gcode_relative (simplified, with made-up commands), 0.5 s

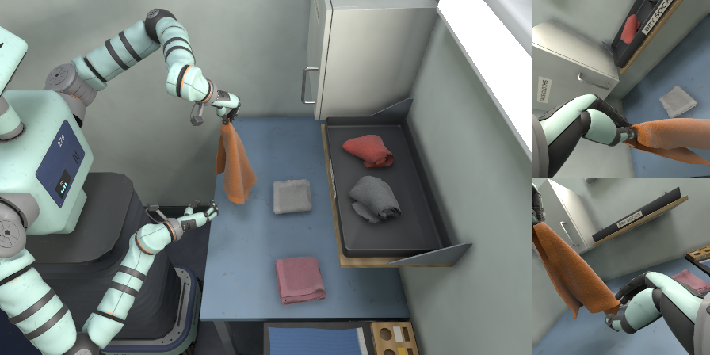R 399 21 212, 15 93 -33, 99 -16 0, 28, tips 13 20 104, 18 60 105, 3 62 105. L 483 159 419, -10 25 -96, -93 -37 0, 0, tips 15 -31 105, 18 -43 106, 3 -41 104. Base. Camera 606 -588 1072, -2 63 -77, 100 1 -2

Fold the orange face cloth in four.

T1 G91 G1 X-8.3 Y59.8 Z0.5 A1.8 B-0.3 C-15.1 S31.7
T1 M100 (index) 0.0 -1.0 -0.5
T1 M100 (middle) 0.0 -1.9 -0.7
T2 G91 G1 X0.1 Y0.4 Z-0.1
